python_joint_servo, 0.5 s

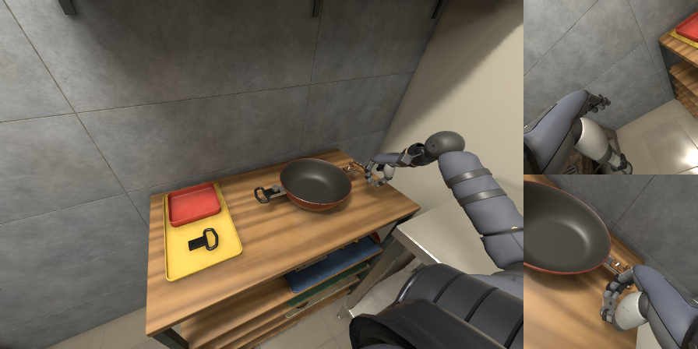R joints -27 61 53 97 75 -78 -14, 390 -615 94, 0 0 -100, 100 -5 0, 15, tips 15 32 124, 23 59 124, 6 64 125, -10 43 56, -22 42 51. L joints -5 70 55 125 84 -107 19, 351 447 256, 0 0 -100, -100 0 0, 96, tips 15 12 123, 21 -106 124, 4 -106 125, -13 -107 122, -28 -104 102. Torso joints 664. Base. Head -27 39. Camera 126 -39 527, 69 -35 -63, -45 -89 0
right.servo_j([-0.465, 1.073, 0.925, 1.690, 1.301, -1.361, -0.241])
right.gripper.move(0.015)
right.move_thumb(0.015, 0.032, 0.124)
right.move_index(0.023, 0.059, 0.124)
right.move_middle(0.006, 0.064, 0.125)
right.move_ring(-0.010, 0.043, 0.056)
right.move_little(-0.022, 0.042, 0.051)
left.servo_j([-0.095, 1.222, 0.966, 2.186, 1.469, -1.873, 0.335])
left.gripper.move(0.096)
left.move_thumb(0.015, 0.012, 0.123)
left.move_index(0.021, -0.106, 0.124)
left.move_middle(0.004, -0.106, 0.125)
left.move_ring(-0.013, -0.107, 0.122)
left.move_little(-0.028, -0.104, 0.102)
torso.move(0.664)
base.move(0.000, 0.000, 0.000)
head.move(-0.470, 0.681)

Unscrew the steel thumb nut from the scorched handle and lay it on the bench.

right.servo_j([-0.524, 0.905, 0.908, 1.731, 1.214, -1.267, -0.305])
right.gripper.move(0.000)
right.move_thumb(0.015, 0.040, 0.121)
right.move_index(0.023, 0.057, 0.124)
right.move_middle(0.006, 0.057, 0.123)
right.move_ring(-0.010, 0.044, 0.056)
right.move_little(-0.021, 0.042, 0.052)
left.servo_j([-0.097, 1.219, 0.966, 2.188, 1.467, -1.873, 0.333])
torso.move(0.666)
